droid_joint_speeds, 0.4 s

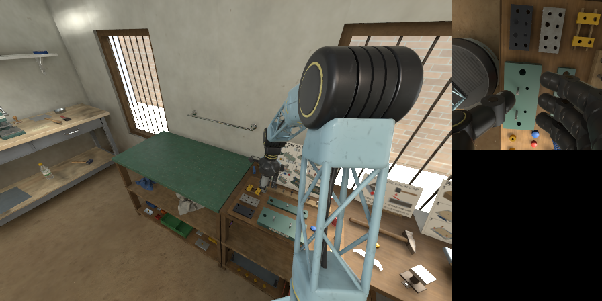R joints 14 18 -2 115 0 47 25, 599 -144 243, -1 0 -100, 77 -64 0, 28, tips 0 -27 176, 30 25 178, 0 25 178, -30 24 179. Torso joints 479. Base. Head -12 33. Camera 28 185 870, 82 -18 -55, -21 -98 0

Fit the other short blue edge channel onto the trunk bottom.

[0.00, 0.00, 0.00, 0.00, 0.00, 0.00, 0.00, 0.81, 0.000, 0.000, 0.000, 0.000, 0.000, 0.000, 0.000, 0.000, 0.000, 0.000, 0.000, 0.000, 0.000, 0.082, -0.007, -0.443, 0.00, 0.00]
